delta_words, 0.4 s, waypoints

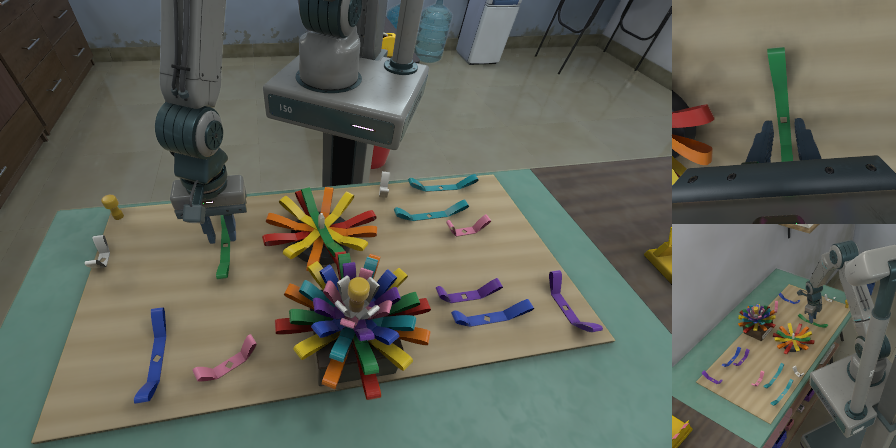R -192 503 427, 0 100 0, -98 0 -18, 26. Base. Camera 545, 3 74 68, 100 -4 0

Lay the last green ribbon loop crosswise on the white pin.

R down 22 tipaway 0 B500500500
